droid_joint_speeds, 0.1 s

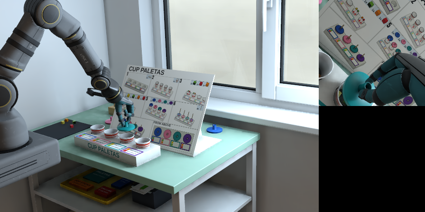R joints 27 30 20 119 41 -5 -51, 511 -42 114, 0 1 -100, 100 -5 0, 4, tips 13 27 105, 13 50 105, 6 37 56. Torso joints 569. Base. Camera -589 -1165 640, 72 63 -29, 64 -76 -6

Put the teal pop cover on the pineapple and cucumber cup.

[0.19, 0.30, 0.19, -0.05, -0.22, -0.22, 0.04, 1.00, 0.000, 0.000, 0.000, 0.000, 0.000, 0.000, 0.000, 0.000, 0.000, 0.000, 0.000, 0.000, 0.00]
